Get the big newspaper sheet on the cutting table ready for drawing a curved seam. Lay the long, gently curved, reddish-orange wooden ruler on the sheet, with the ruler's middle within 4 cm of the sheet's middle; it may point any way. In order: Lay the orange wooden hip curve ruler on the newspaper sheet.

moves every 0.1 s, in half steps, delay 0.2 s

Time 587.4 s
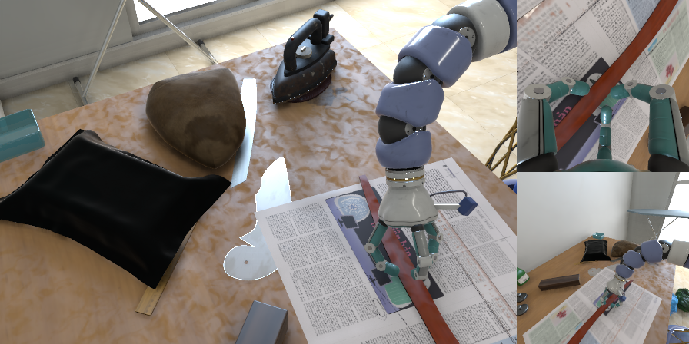C546 R552696379507582443420471448044t500467635i523513633m476519635e602622454

R503464500t500499502
R502450501t500498503i505503506m496501505
R502432507494500498500t500495507i505503506m496502506
R502416514487498498500t500496504m497501504
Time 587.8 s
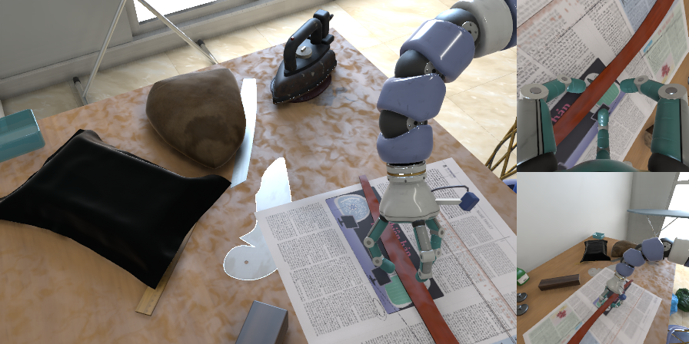C546 R553691379507582443420471448057t500465637i532518638m468519638e604620453

R507404525478496496500t500492507i505503505m494503505
R507398535469494495500t500497503i502501504m497501504e519470519
R507400538466494495500t500493503i506503503m494504503
R505410536469494495500t500497501i501501501m499501501
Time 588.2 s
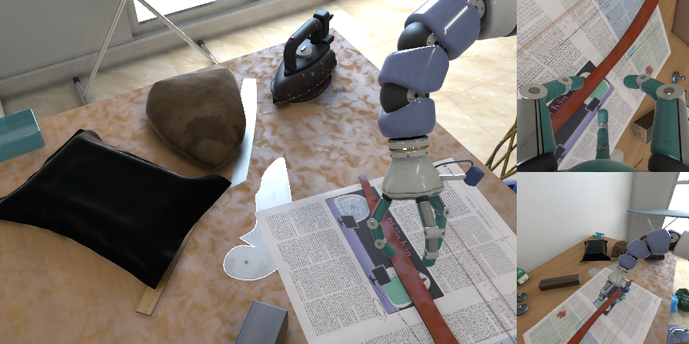C546 R553680381509578438420469449068t500459643i537522644m463521644e606616454

R504428528474494495500t500493501i505503500m496503500
R505446521481494496500i503502500e494498518
R500466513e494504515
R500482507494498498500
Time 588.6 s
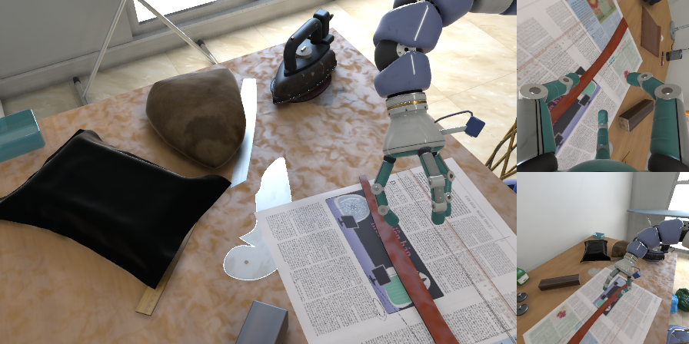C546 R554663387513565425420462453081t500451647i542525647m458524647e609612458

Rm499500500
hold
hold
hold
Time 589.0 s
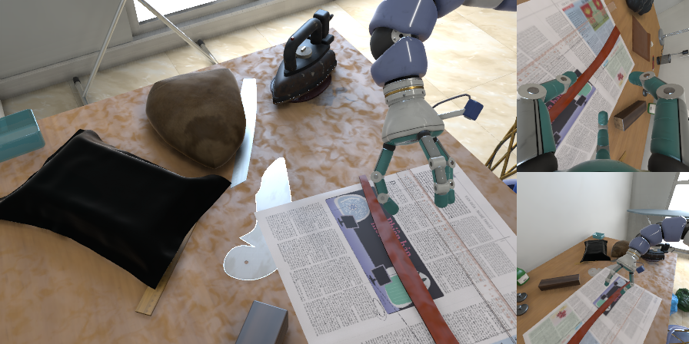C546 R554660389514562423420461454085t500449647i544525647m457525647e608613459

hold
hold
hold
hold
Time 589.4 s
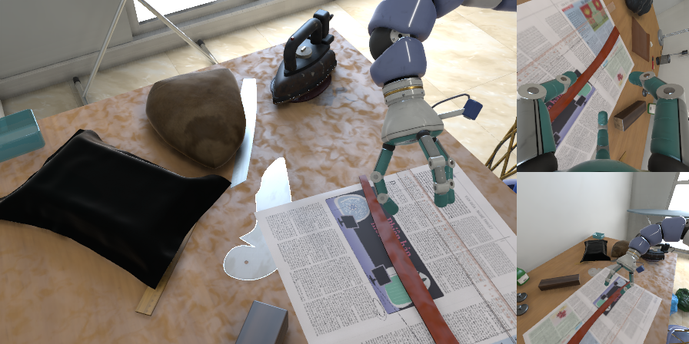C546 R554660389515562423420461454085t500449647i544525647m456525647e608613459

hold
hold
hold
hold
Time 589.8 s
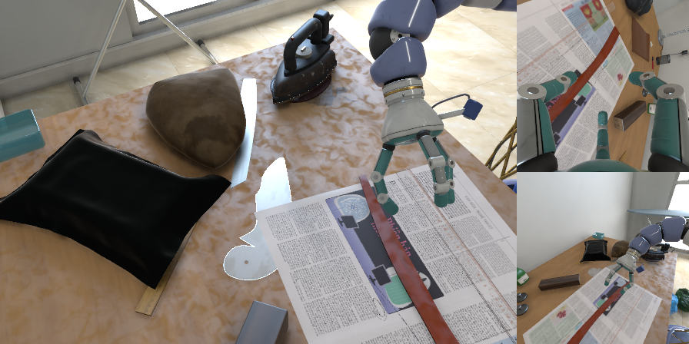C546 R554660389515562423420461454085t500449647i544525647m456525647e608613459

done
